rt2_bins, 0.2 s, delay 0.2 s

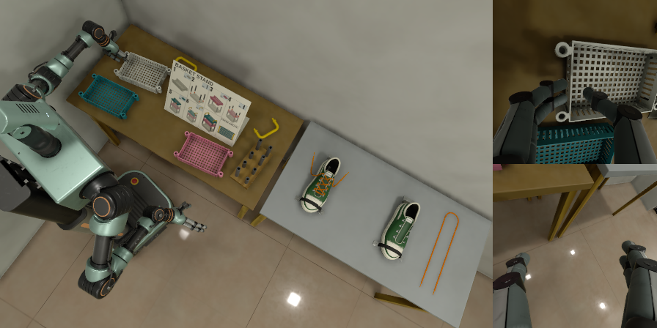R 246 -391 74, 51 -45 -73, -19 -89 41, 126, tips 0 -75 146, 12 74 147, -12 74 147. L 530 485 87, 22 -16 -96, 39 -89 24, 22, tips 0 20 145, 12 -18 146, -12 -18 146. Base. Camera 182 -588 1607, 26 13 -96, 70 -70 9

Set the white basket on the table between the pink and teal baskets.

0 128 128 128 128 128 128 0 128 128 128 128 128 128 128 128 128 128 128 125 128 128 128 211 128 128 128 128 128 128 128 128 128 128 128 128
